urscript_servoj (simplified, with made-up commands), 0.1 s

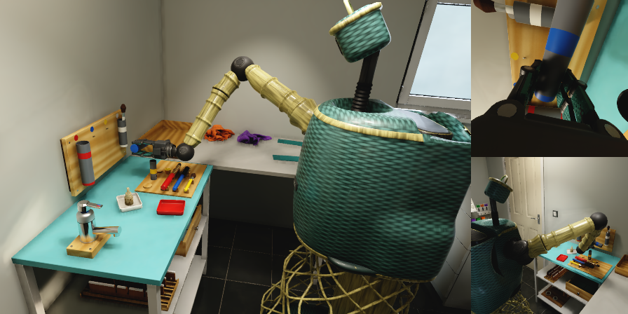R joints 122 41 20 110 -19 66 66, 892 -363 179, 100 -6 -1, 0 15 -99, 37. Torso joints 623. Base. Camera 380 900 731, 3 -91 -40, -100 -7 7
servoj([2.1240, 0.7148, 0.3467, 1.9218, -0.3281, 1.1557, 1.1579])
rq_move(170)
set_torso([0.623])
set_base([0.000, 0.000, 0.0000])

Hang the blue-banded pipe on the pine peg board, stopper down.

servoj([2.0849, 0.6330, 0.3905, 1.8724, -0.2605, 1.1610, 0.7666])
rq_move(255)
set_torso([0.624])
set_base([0.000, 0.000, 0.0002])
